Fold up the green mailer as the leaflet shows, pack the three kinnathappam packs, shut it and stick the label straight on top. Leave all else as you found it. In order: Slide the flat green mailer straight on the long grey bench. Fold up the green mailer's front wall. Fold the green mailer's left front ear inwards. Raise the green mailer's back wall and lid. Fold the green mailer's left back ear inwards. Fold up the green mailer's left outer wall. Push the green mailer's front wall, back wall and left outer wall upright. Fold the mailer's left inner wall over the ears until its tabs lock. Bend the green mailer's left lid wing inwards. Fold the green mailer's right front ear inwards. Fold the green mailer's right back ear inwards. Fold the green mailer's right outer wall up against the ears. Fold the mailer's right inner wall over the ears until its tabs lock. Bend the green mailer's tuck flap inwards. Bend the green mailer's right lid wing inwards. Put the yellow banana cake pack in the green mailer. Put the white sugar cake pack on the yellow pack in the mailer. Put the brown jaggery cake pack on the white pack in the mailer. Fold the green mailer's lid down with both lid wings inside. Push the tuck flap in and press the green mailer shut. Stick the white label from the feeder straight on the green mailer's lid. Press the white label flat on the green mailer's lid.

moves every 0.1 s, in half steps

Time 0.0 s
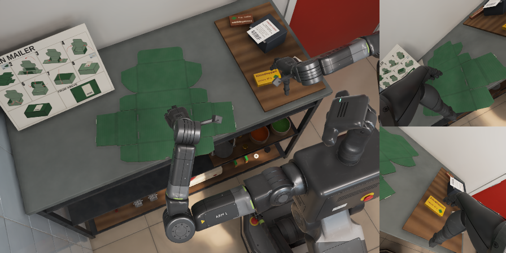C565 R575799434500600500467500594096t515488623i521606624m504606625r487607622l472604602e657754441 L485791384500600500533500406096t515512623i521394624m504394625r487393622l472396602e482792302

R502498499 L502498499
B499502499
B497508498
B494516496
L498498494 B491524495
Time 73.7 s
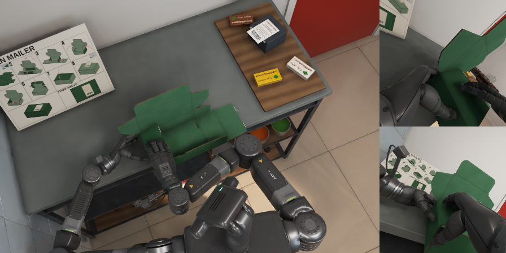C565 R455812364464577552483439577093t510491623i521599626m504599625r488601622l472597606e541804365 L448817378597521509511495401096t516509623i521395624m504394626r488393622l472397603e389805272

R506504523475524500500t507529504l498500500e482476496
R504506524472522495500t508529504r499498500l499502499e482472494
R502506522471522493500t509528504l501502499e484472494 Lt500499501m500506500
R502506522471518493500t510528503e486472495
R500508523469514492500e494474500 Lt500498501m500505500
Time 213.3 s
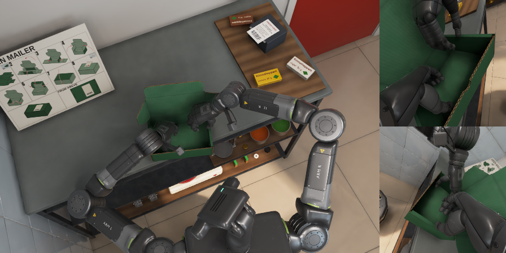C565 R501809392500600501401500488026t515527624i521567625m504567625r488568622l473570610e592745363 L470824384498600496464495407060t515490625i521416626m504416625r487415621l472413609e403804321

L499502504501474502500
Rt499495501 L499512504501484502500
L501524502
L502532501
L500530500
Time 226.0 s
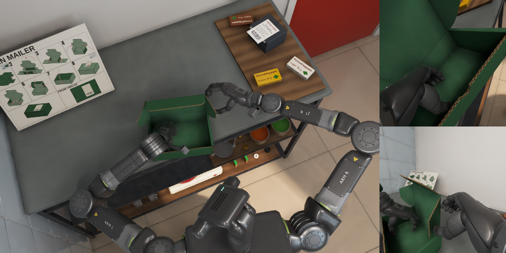C565 R510790406429570491448457574049t516516624i521580625m504579625r488580622l473582610e622752354 L470828386499600498476498403060t515490625i522416625m503414625r487415621l472413609e403806321

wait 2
Li499500500m501501502
R498500499i499499500
hold
Lm501502501
R499498498 Li500499500
Ri501500500
hold
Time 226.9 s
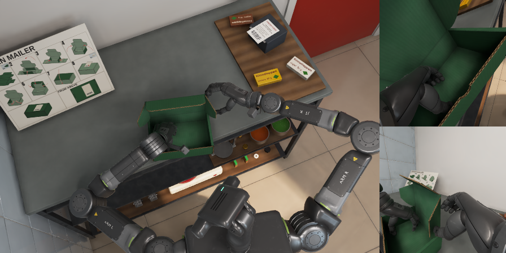C565 R510790406429570491448457574050t515514624i520579625m504579625r488580622l473582610e622752354 L470828386499600498476498403060t515490625i521416625m504414625r487415621l472413609e403806321

Re495490497 Lm501503501
hold
Re493486496
hold
Re491484496 Li500498500m500504501
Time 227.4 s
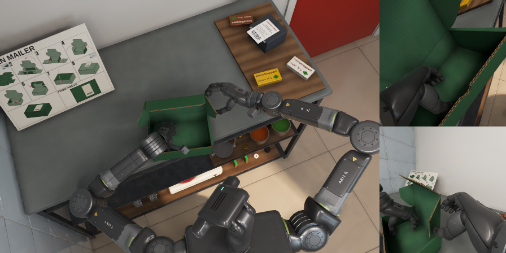C565 R510790406429570491448457574050t515514624i521579625m504579625r488580622l473582610e621749353 L470828386499600498476498403060t515490625i521417625m504414625r487415621l472413609e403806321

hold
Re491484496
Re488482495
Lm501505501
Re486478493
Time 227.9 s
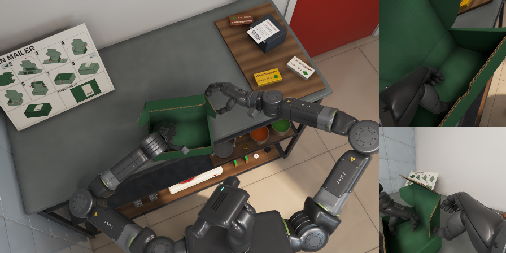C565 R510790406429570491448458574050t515514624i521579625m504579625r488580622l473582610e619746352 L470828386499600498476498403060t515490625i521416625m504414625r487415621l472413609e403806321

R501498498t500498500i500502500m500502500r500502500l500502500e485476491 L500514494
R520496489500514500500t500493500i500508500m500508500r500507500l500507499e529510486 L512502497500492500500
R543496474500528500500t500488500i500515499m500512500r500512500l500509499e587572485 L529486501506484498500
R565494464500538500500i500510500 L547480504514476498500m500505501
R575490464500542500500 L558480509523472500500i500501500m499500500
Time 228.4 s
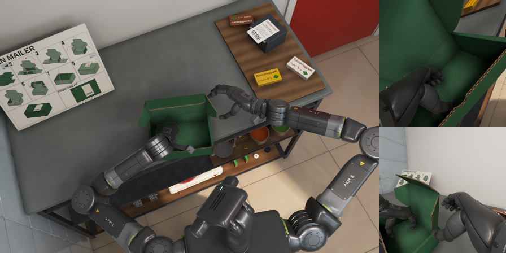C565 R516790402429570501460458581072t515504624i521592625m504590625r488591622l472591608e631755349 L474826387499600503486503401058t515490625i521415625m505419626r487415621l472413609e406806325

R573492464500544500500l500502499 L561490511527470499500m499497499
R567490466500542500500i500499500 L559494511529470499500
R566494468499538496500 L548494516524472498500
R567498472496536491500 L539496523520478499500m500499500
R572502475491532482500l500499500 L518496537512486499500e530498527
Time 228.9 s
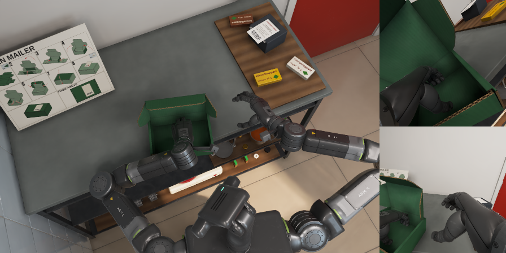C565 R535788395435572525489459590074t515502624i521591625m504591625r488592622l472593608e645766339 L487825392497597524509524403059t515490625i521416625m504416625r487415621l472413609e419810337

R577504478488528476500 L500500546504490501500
R578508482484524471500l500499501 L483498554502490499500
R578510483482520470500 L476498556500486500500
R580510483479520468500 L472498557500482500500
R580510483479520468500l500501500 L472498557500480500500
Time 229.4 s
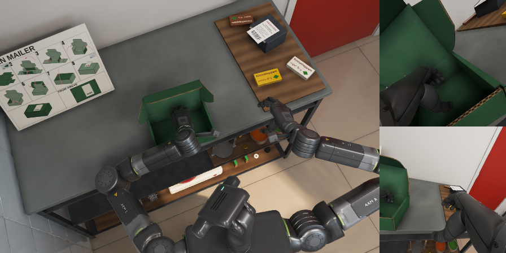C565 R556791391459587526501472596074t515502624i521591625m504591625r488592622l472592608e650766329 L484825405494597525520525405060t515490625i521416625m504416625r487415621l472413609e422808340

R580508483481522468500 L472498557502480499500
R581508485481522468500 L471498555502482499500e516490512
R579510485481522468500e505508495 L473496540502484499500e513488511
R579510485481522468500e504512501 L479492522500484500500
R581512485481522468500e504510499 L487480481
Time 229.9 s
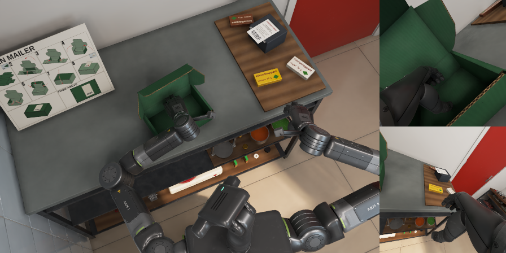C565 R577795387488598516514486598074t515502624i521591625m504591625r488592622l472592608e652768326 L478824417490597524535526410060t515490625i521416625m504416625r488416621l472413609e426806343

R581510487481522468500e503500495 L493462442498498499500
R581510485481522468500 L484432430493506498500
R581510485481522468500 L465408447488510495500
R581512487482522470500 L452400459488512495500
R582514489482522470500 L449408456492512494500e448438466
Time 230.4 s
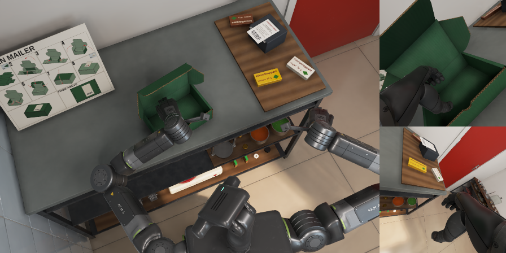C565 R599798383515599500530496595074t515502624i521591625m504591625r488592622l472592608e653770325 L472808405494598518532519407060t515490625i521416625m504416625r488415621l472413609e419799340

R581514487481520468500 L443428434504512493500e426452439
R581512485483520467500 L438448413518512489500e410484410
R577512486484520469500e502502493 L434466398528512488500e405512384
R567512488485518473500e500484485 L433474396532510487500e407516361
R545506492491512482500e500478485 L434480406532512487500
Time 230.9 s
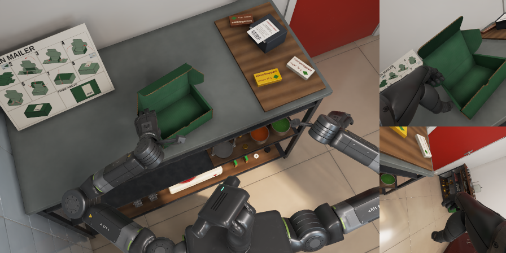C565 R620802380538591480545501589074t515502624i521591625m504591625r488592622l472592608e654771322 L458795385504594533525532408060t515490625i521416625m504416625r488415621l472413609e398795317

R521500494496506491500 L435486420529514486500
L438496446528518488500
L442506470528520488500
L445510486528522488500
L444510492528522488500
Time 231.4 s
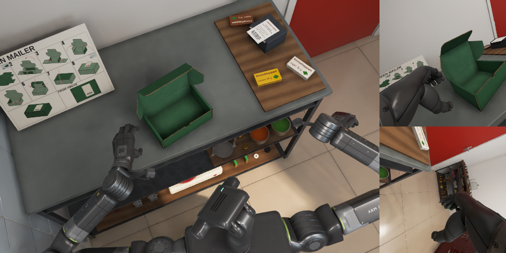C565 R623802379541589477548501588074t515502624i521591625m504591625r488592622l472592608e654769322 L444794373520582554515551416060t515490625i521416625m504416625r488415621l472413609e388788269

R500500500 L440514493527524487500e526428379
L436516494529524486500e526456417
L433516495531524486500
L434520495529526486500
L437518496529528486500e500512494
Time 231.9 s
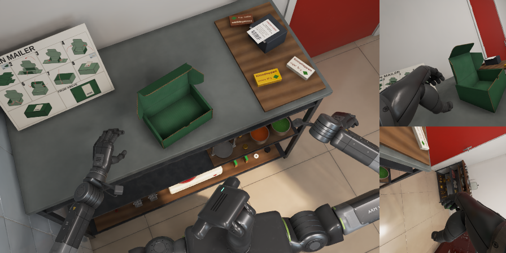C565 R623802379541589478548500588074t515502624i521591625m504591625r488592622l472592608e654769322 L429798372540564566506570429060t515490625i521416625m504416625r488415621l472413609e393778249

L437518496532526487500e495510512
L445516496528522488500e492510519
L468508498
hold
hold
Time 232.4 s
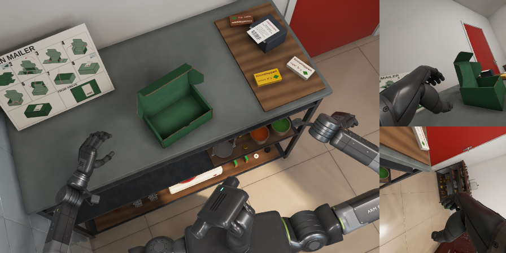C565 R622802379541589478548500588074t515502624i521591625m504591625r488592622l472592608e654769322 L418800372554549569502581441060t515490625i521416625m504416625r488415621l472413609e392780251

hold
hold
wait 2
R501500502
hold
hold
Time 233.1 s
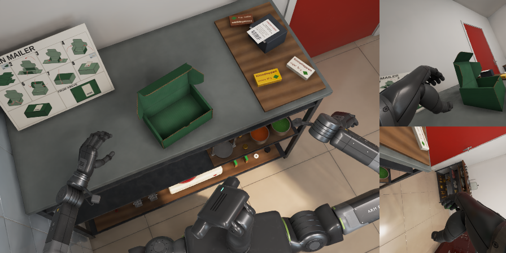C565 R623802379541589478548500588074t515502624i521591625m504591625r488592622l472592608e654769322 L419800372554549569502581441060t515490625i521416625m504416625r488415621l472413609e392780251

hold
B500499502
B501495509
B502489520
B504482531
B505476542
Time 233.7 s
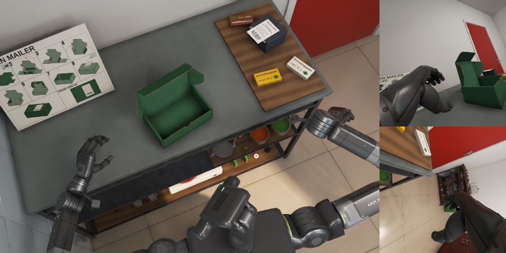C565 R620802386542588480542500591074t515502624i521591625m504591625r488592622l472592608e655769330 L417801367550549572506581441060t515490625i521416625m504416625r488415621l472413609e397780245

B506472552
R502500501 B508467561
B509463568
B510461572
B510459576
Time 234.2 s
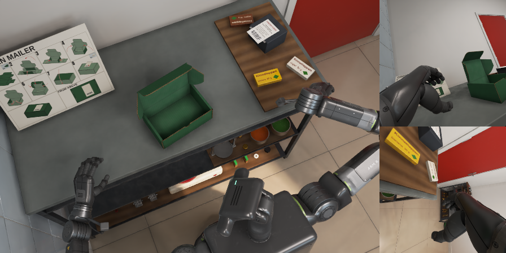C565 R608802413545589490520500598074t515502624i521591625m504591625r488592622l472592608e654769367 L414800347532549581519581444060t515490625i521416625m504416625r488415621l472413609e423780224

B510459576
B511458576
B511459575
B509462570
B508466564
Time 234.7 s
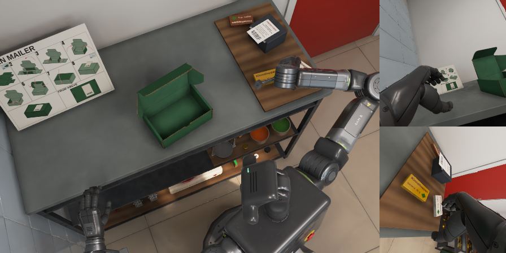C565 R584802441546589503492501600074t515502624i521591625m504591625r488592622l472592608e642769410 L418800323508549587534581452060t515490625i521416625m504416625r488415621l472413609e461780207

B507470556
B506474548
B505480537
B503486526
B501492514
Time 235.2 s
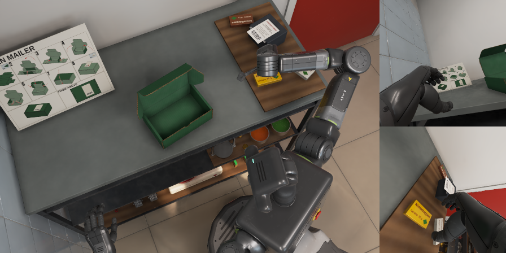C565 R567802454545589511475501597074t515502624i521591625m504591625r488592622l472592608e629769432 L422800310493549587541581458060t515490625i521416625m504416625r488415621l472413609e484780203

hold
hold
hold
hold
hold
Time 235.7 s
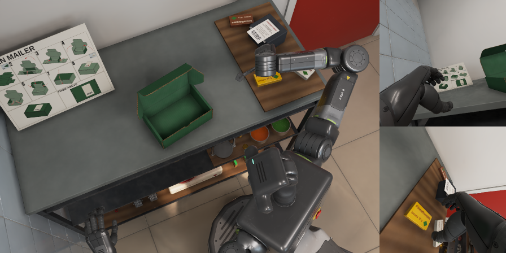C565 R566802453545588511475500597074t515502624i521591625m504591625r488592622l472592608e629769433 L422800309493549587542581458060t515490625i521416625m504416625r488415621l472413609e485780202

R508536506e507532504
R515570509500498500500e516558504
R517582508e517562502
R512568505e518544499
R507556502
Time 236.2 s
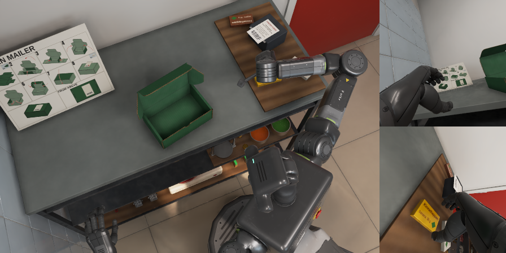C565 R569816455545588512474501597074t515502624i521591625m504591625r488592622l472592608e632779434 L423800309493549587542581458060t515490625i521416625m504416625r488415621l472413609e485780202

R502548501
R500542500
R500540500
R500526500
hold
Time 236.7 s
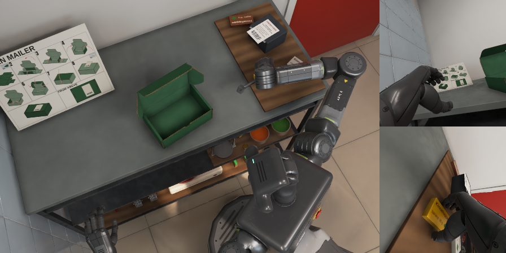C565 R569826455545589512474500596074t515502624i521591625m504591625r488592622l472592608e633782434 L422800309493549587542581458060t515490625i521416625m504416625r488415621l472413609e485780202

hold
hold
Rt500505500i501497500m500497500r500497500l500497501
Rt500510500i501491500m500491500r500492500l500491501
Rt500514500i501487500m500488500r500488500l500488501
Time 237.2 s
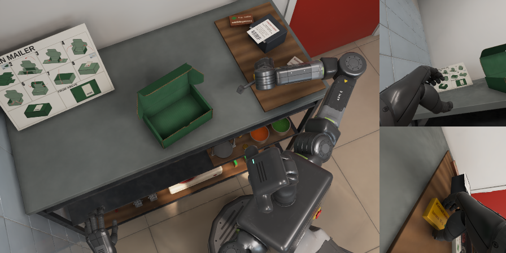C565 R569826455545589513474499597064t515508624i520590625m504585625r488587622l473585610e633782434 L422800309493549587542581458060t515490625i521416625m504416625r488415621l472413609e485780202

Rt500513500i501487500m500488500r500488500l500490500
Rt500499500i501487500m500488500r500488500l500491499
Ri501487500m500501500r500489500l500497500
Ri501488500r500495500l500496500
Ri501488500r500497500l500497500
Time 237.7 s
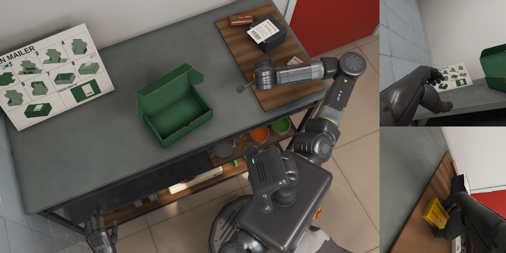C565 R569826456544589513474499597056t515509624i520580626m504581625r488571622l473575609e633782434 L422800309493549587542581458060t515490625i521416625m504416625r488415621l472413609e485780202

Rt500502500i501495500m500499500r500504500l500501500
Rt500507500i500498500m500497500
Rt500512499i500496499m500495499r500503500
R504504499498500499500t501513499i500494499m500495499
Ri501493499r500499500
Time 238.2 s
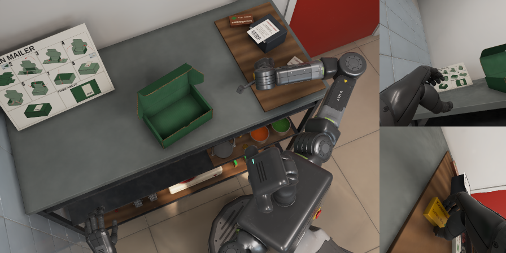C565 R569826455545589513474499596051t515514624i520580625m504580625r488575622l472576609e633782434 L422800309493549587542581458060t515490625i521416625m504416625r488415621l472413609e485780202

Rt500510499i501491499m500493499r500498500l500498500
hold
hold
Rt500510499
hold
hold
Rr500498499
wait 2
R503498497
R503472497
R502440499
R501418502
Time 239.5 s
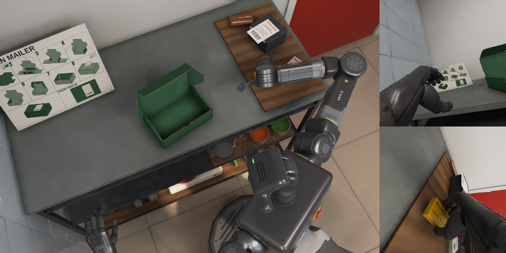C565 R569823455545588512474500597049t515514624i521579625m504578625r488572621l472574609e633781434 L422800309493549587542581458060t515490625i521416625m504416625r488415621l472413609e485780202

R500416500e494472500
R498416499e493454498
R495412497500496500500e494444493
R492416492500490500500e496446491
R486438485499482498500e495466495
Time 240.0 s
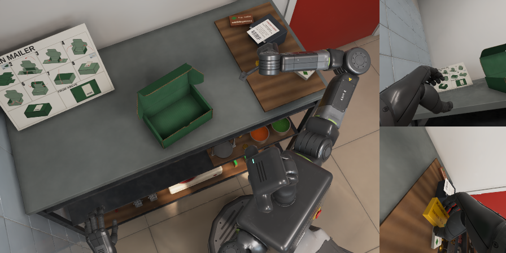C565 R569802455544589513472500596049t515514624i521578625m504578625r488572621l472574609e631771433 L422800309493549587542581458060t515490625i521416625m504416625r488415621l472413609e485780202

R477460477499474498500e494482500
R470482473500466500500e495502503
R465492468500462500500e497506505
R465498468500460500500e497510505
R465498468500458500500e499512504
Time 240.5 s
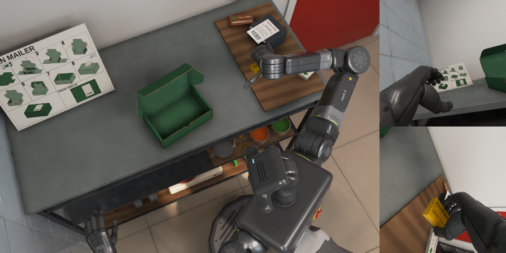C565 R562795449540588524448500586049t515514624i521578625m504578625r488572621l472574609e630770433 L422800309493549587542581458060t515490625i521416625m504416625r488415621l472413609e485780202

R465498468500460500500e502512506
R465498468501460502500e495510503
R465498468501460502500e497508503
R465498468498460501500
R467498467498460501500
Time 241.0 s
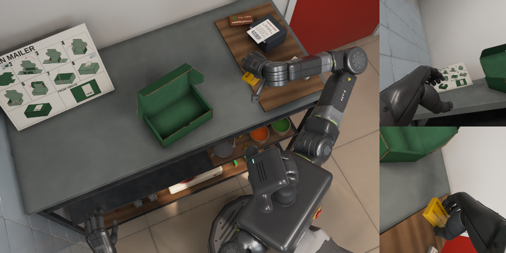C565 R551795441528588538420500560049t515514624i521578625m504578625r488572621l472574609e629772434 L422800309493549587542581458060t515490625i521416625m504416625r488415621l472413609e485780202

R467498467500460500500
R467498469500460500500
R465498470500460500500
R465500470498458501500
R465498470499458502500
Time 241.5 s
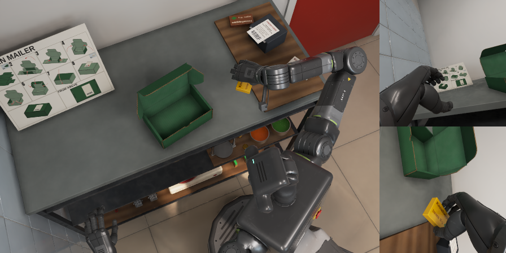C565 R542795433514588545404501529049t515514624i521578625m504578625r488572621l472574609e628772434 L422800309493549587542581458060t515490625i521416625m504416625r488415621l472413609e485780202

R467498469501460502500
R467498469501460502500
R465498470500460500500
R465498470498460501500
R465498470498460501500
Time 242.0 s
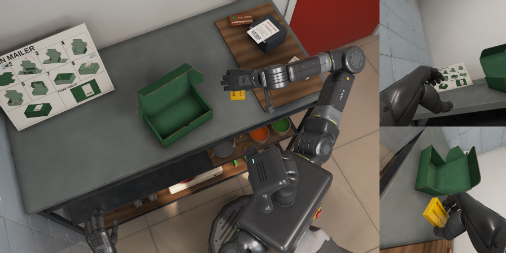C565 R533794425497588547400500494049t515514624i521578625m504578625r488572621l472574609e627772435 L422800309493549587542581458060t515490625i521416625m504416625r488415621l472413609e485780202

R461500471500460500500e488488503
R452502467500464500500e477476506
R440504462500466500500
R425508458498470501500
R413512453500472500500
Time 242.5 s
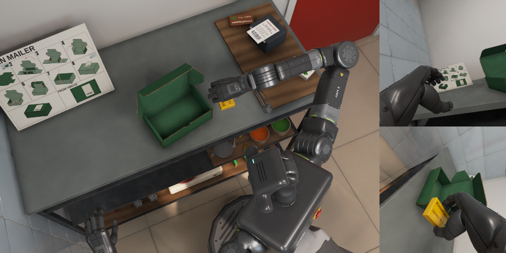C565 R519795416484588544407501464049t515514624i521578625m504578625r488572621l472574609e618766437 L423800309493549587542581458060t515490625i521416625m504416625r488415621l472413609e485780202

R404514451501474502500i499494500m501494499e407458510
R401514447501476502500e400460506
R400514450499476502500e397468500
R409512454498478501500e404478498
R443508472500486500500e437486496
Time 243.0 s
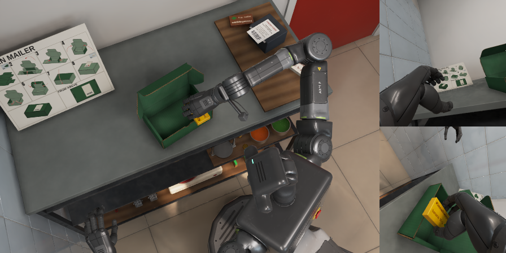C565 R494799403475589539416500445049t515514624i520578626m505578625r488572621l472574609e593757438 L422800309493549587542581458060t515490625i521416625m504416625r488415621l472413609e485780202

R480502489501494502500
hold
hold
hold
hold
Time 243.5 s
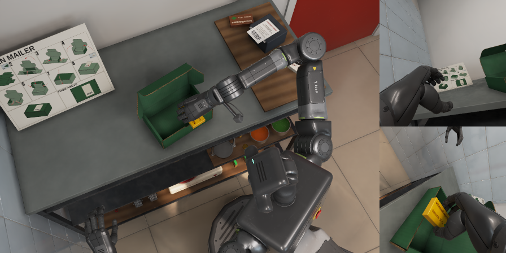C565 R491800402473588539418500443049t515514624i520578626m505578625r488572621l472574609e590756438 L422800309493549587542581458060t515490625i521416625m504416625r488415621l472413609e485780202

R474508528
R451524550
R452548552
R468566535
R486582518e484530508
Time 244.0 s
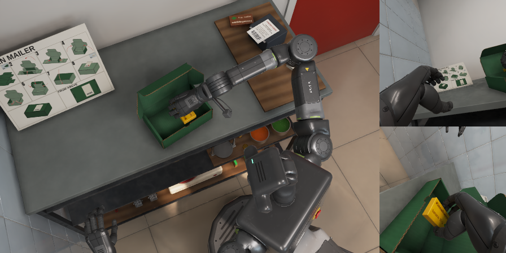C565 R482809410474588538418500443049t515514624i520578626m505578625r488572621l472574609e585762439 L422801309493549587542581458060t515490625i521416625m504416625r488415621l472413609e485780202

R498588507e490530509
R504580499
R504562499
R502542499
R502528501
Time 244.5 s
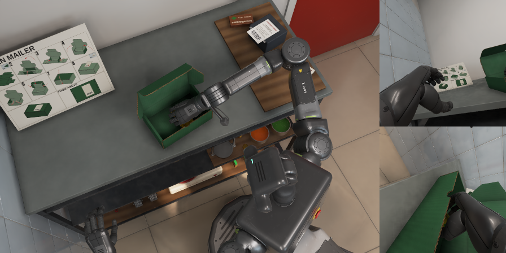C565 R482827411473588538418500443049t515514624i520578626m505578625r488572621l472574609e583769441 L422800309493549587542581458060t515490625i521416625m504416625r488415621l472413609e485780202

hold
R504504501
hold
hold
R502498501500500500500
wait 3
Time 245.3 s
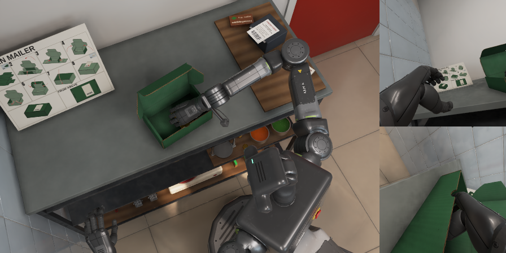C565 R482828411472588538418499443049t515514624i520578626m505578625r488572621l472574609e583770441 L422801309493549587542581458060t515490625i521416625m504416625r488415621l472413609e485780202

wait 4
Rt500508499i500496499m500496499
Rt500502500i500499500m500499500
Rt500499500i500501500m500501500r500501500l500501500
Rt500499500i500502500m500501500r500502500l500502500
Rt500499500i500502500m500502500r500503500l500503500
Rt500498500i500503500m500503500r500503500l500503500
Rt500494500i500507500m500506500r500508500l500508500
Rt500490500i500513500m500511500r500516501l501512500
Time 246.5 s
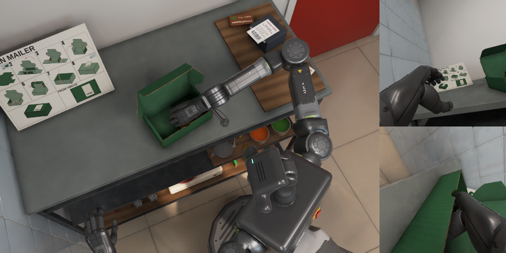C565 R482828411473588538418499443058t515509624i520583625m505583626r488576621l472579610e583770441 L422800309493549587542581458060t515490625i521416625m504416625r488415621l472413609e485780202

Rt500492500i501513500r500515501l501511499
Rt500496500i501505500r500510500
Ri501499500l500504499
hold
hold
